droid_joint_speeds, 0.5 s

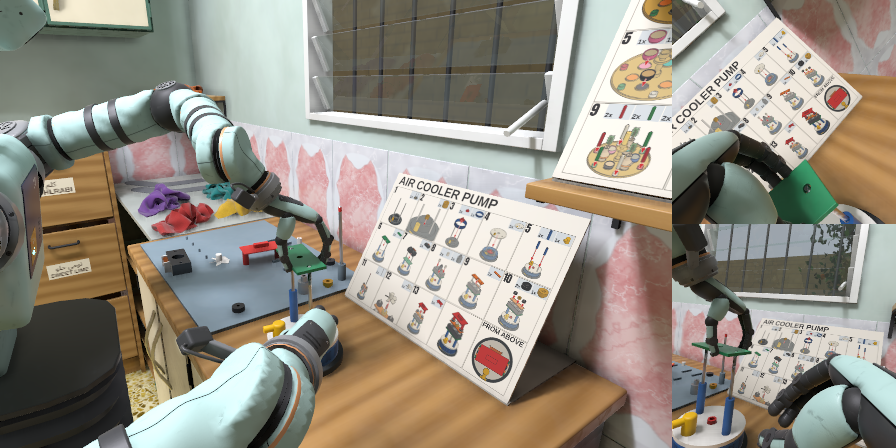R joints -19 64 26 117 141 -54 -3, 379 -345 163, 13 74 -66, 90 19 39, 12, tips 13 27 104, 18 52 106, 4 52 105. L joints 117 11 -86 83 94 -88 127, 461 -191 194, 3 -11 -99, -100 7 -4, 43, tips 13 -11 104, 18 -66 105, 3 -67 105. Torso joints 247. Base. Camera 203 -765 464, 45 83 -32, 88 -48 -1

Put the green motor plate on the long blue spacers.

[0.00, 0.00, 0.00, 0.00, 0.00, 0.00, 0.00, 0.85, 0.000, 0.000, 0.000, 0.000, 0.000, 0.000, 0.000, 0.000, 0.000, -0.04, -0.01, -0.01, -0.02, -0.01, 0.02, 0.01, 0.65, 0.000, 0.000, 0.000, 0.000, 0.000, 0.000, 0.000, 0.000, 0.000, 0.000, 0.000, 0.000, 0.000]
